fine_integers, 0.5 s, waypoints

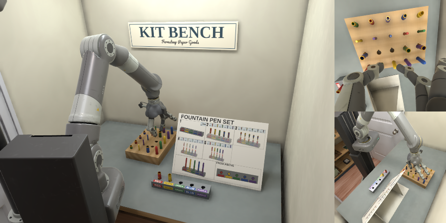R 612 -175 137, 6 -3 -100, 86 -51 7, 33, tips 0 -29 176, 30 123 159, 0 27 178, -30 123 159. Base. Camera -603 -365 875, 89 10 -45, 8 -100 -6
61210,-17480,13683,26781,15300,510,3280,0,-2929,17583,3034,12286,15870,0,2681,17787,-3034,12284,15872,0,0,0

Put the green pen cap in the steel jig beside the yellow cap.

68473,-17321,12245,29702,7979,276,3265,0,-2905,17573,3034,12494,15669,0,2737,17777,-3034,12477,15709,-7,-1,-1
